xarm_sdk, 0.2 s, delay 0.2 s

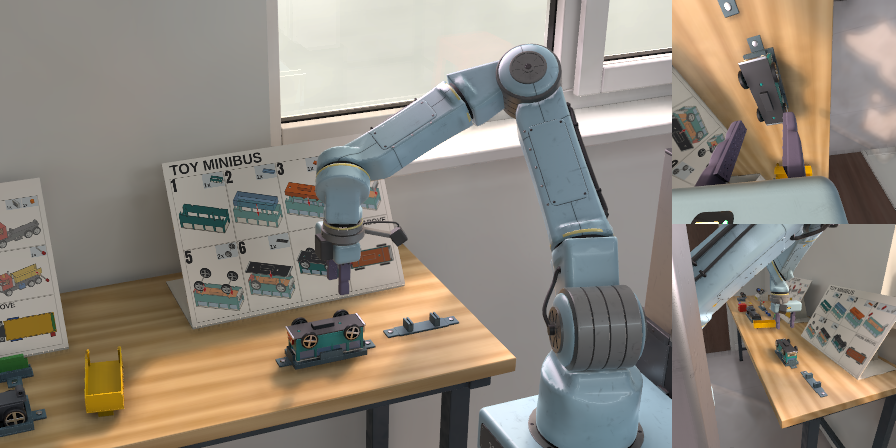R 308 -357 149, 0 0 -100, 1 100 0, 45. Camera 876 1131 1016, -32 -85 -43, -94 35 0
arm.set_servo_cartesian([308.0, -356.8, 149.4, -179.8, 0.3, 179.6])
arm.set_gripper_position(528)

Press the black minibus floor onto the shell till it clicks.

arm.set_servo_cartesian([293.4, -339.2, 166.9, -180.0, 0.2, 179.6])
arm.set_gripper_position(521)
